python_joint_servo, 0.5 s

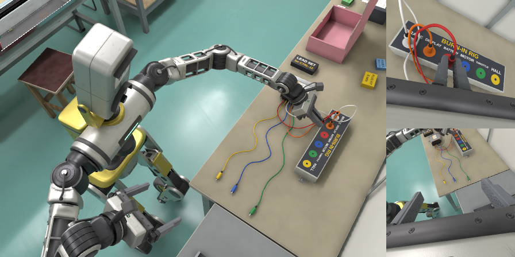R joints 83 60 -28 109 -57 90 -9, 363 -184 413, 25 78 -57, 95 -30 1, 110. L joints 53 63 -47 80 -115 47 19, 623 444 108, 76 -3 -64, 6 -99 12, 11. Torso joints 394. Base. Camera 612 -349 1163, -32 44 -84, 86 50 -7
right.servo_j([1.455, 1.049, -0.485, 1.902, -0.995, 1.563, -0.156])
right.gripper.move(0.110)
left.servo_j([0.922, 1.094, -0.813, 1.389, -2.012, 0.814, 0.329])
left.gripper.move(0.011)
torso.move(0.394)
base.move(0.000, 0.000, 0.000)

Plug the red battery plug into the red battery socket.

right.servo_j([1.456, 1.048, -0.485, 1.901, -0.995, 1.564, -0.156])
left.servo_j([0.909, 1.056, -0.872, 1.301, -1.972, 0.569, 0.083])
left.gripper.move(0.000)
